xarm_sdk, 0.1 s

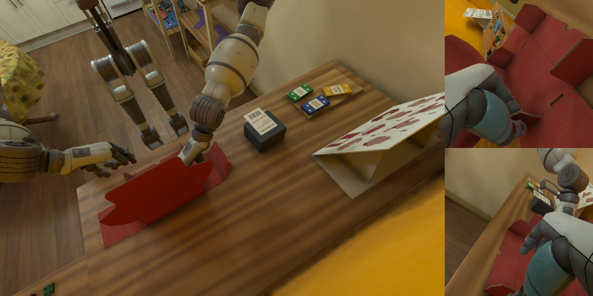R 486 -177 117, 1 9 -100, 8 99 9, 51, tips 22 10 153, 22 107 155, 8 55 93. L 637 38 38, 38 1 -93, -4 100 -1, 0, tips 21 -50 153, 25 -67 155, 9 -56 79. Base. Camera 952 35 688, -49 18 -85, 50 86 -11
right.set_servo_cartesian([485.6, -177.4, 117.1, 174.7, 0.0, 175.6])
right.set_gripper_position(365)
right.move_thumb(21.5, 9.5, 153.2)
right.move_index(21.6, 107.3, 154.8)
right.move_middle(8.3, 54.6, 93.3)
left.set_servo_cartesian([637.2, 37.7, 38.1, -179.6, 22.3, -177.3])
left.set_gripper_position(0)
left.move_thumb(20.9, -50.2, 152.6)
left.move_index(25.3, -67.2, 154.7)
left.move_middle(8.7, -56.2, 78.8)
base.move(0.0, 0.0, 0.0)

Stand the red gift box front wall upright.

right.set_servo_cartesian([485.6, -177.4, 113.1, 174.7, 0.0, 175.6])
right.set_gripper_position(261)
right.move_thumb(21.5, 20.5, 153.2)
right.move_index(21.6, 96.3, 154.8)
right.move_middle(8.3, 54.4, 93.4)
left.set_servo_cartesian([636.5, 38.4, 31.6, -179.9, 22.0, -177.4])
left.move_thumb(30.8, -68.2, 146.5)
left.move_index(27.5, -50.3, 148.1)
left.move_middle(8.7, -56.3, 78.8)
